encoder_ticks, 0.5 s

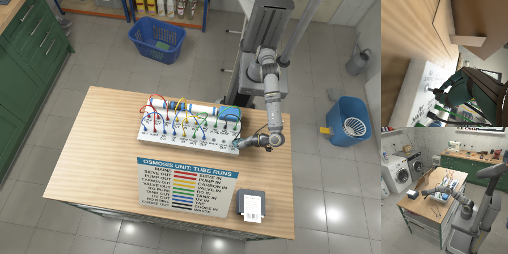R joints 7 56 22 63 -72 91 60, 550 -120 84, -57 -46 -68, 63 -77 0, 2, tips 14 29 104, 14 49 105, 6 37 53. Torso joints 564. Base. Camera 1065 -303 1191, -45 -4 -89, -14 99 2
2133,2684,2297,2762,1226,3079,2736,2,14,29,104,14,49,105,6,37,53,564,0,0,2048

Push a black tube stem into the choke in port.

2130,2693,2295,2754,1225,3078,2738,0,16,49,96,17,28,95,6,38,53,564,0,0,2048
